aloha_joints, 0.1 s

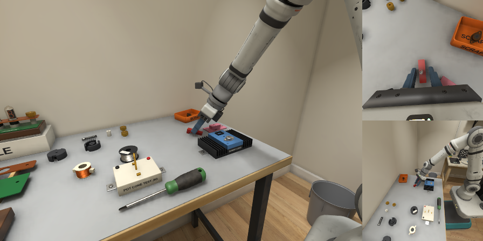R joints 18 18 120 56 30 -94, 580 -76 844, 48 27 -83, 48 -88 0, 32. Torso joints 341. Base. Camera 128 344 1107, 74 -57 -35, -62 -78 -3
[0.320, 0.313, 2.100, 0.979, 0.515, -1.645, 0.29, 0.341, 0.000, 0.000, 0.000]

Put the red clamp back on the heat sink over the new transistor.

[0.315, 0.328, 2.104, 1.010, 0.501, -1.675, 0.29, 0.341, 0.000, 0.000, 0.000]
